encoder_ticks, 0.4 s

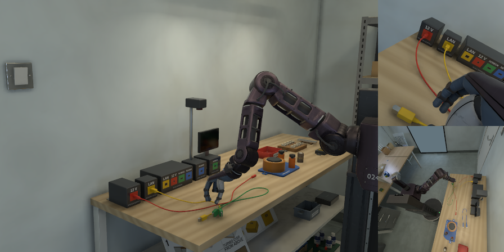R joints -18 132 -34 122 -122 49 -13, 316 -516 65, 25 -7 -97, -26 -97 0, 24, tips 12 21 104, 20 57 105, 6 57 105, -8 33 55, -18 33 50. Torso joints 572. Base. Camera 1422 39 574, -84 -50 -20, -51 86 1
1848,3546,1662,3436,661,2611,1895,24,12,21,104,20,57,105,6,57,105,-8,33,55,-18,33,50,572,0,0,2048

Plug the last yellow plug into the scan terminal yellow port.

1820,3528,1686,3406,655,2609,1880,24,13,21,104,20,57,105,6,57,105,-8,34,54,-18,33,49,572,0,0,2048
